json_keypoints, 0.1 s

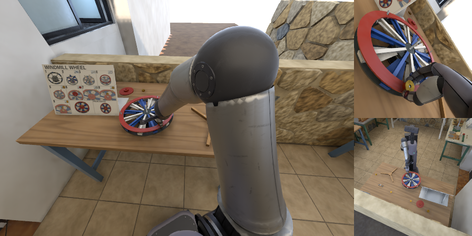R 522 -134 89, -2 1 -100, 98 -17 -2, 18, tips 11 24 104, 20 54 105, 5 54 105, -8 36 47. Base. Head -26 46. Camera 124 -36 539, 63 -30 -72, -43 -90 0
{"arm": {"points": [524.3, -135.2, 209.3, 504.0, -130.3, 89.7, 541.0, -136.8, 89.0], "thumb": [11.0, 23.9, 104.1], "index": [20.3, 54.2, 105.1], "middle": [5.4, 54.1, 105.4], "ring": [-8.2, 35.7, 46.5]}, "base": [0.0, 0.0, 0.000], "head": [-0.448, 0.798]}

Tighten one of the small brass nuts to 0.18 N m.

{"arm": {"points": [523.6, -134.7, 209.8, 515.0, -125.9, 89.9, 531.1, -141.7, 89.8], "thumb": [16.7, 40.5, 99.1], "index": [18.9, 45.3, 102.3], "middle": [5.0, 46.4, 102.0], "ring": [-8.2, 35.3, 46.9]}, "base": [-0.1, 0.0, 0.000], "head": [-0.447, 0.798]}
